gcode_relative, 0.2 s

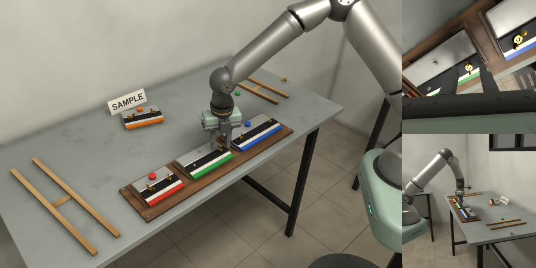R 568 -47 65, 0 0 -100, -92 -39 0, 36. Camera 481 813 768, 13 -78 -61, -99 -17 0

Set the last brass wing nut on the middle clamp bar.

G91 G1 X-5.4 Y-15.8 Z12.4 A0.0 B0.0 C-3.9 S48.5
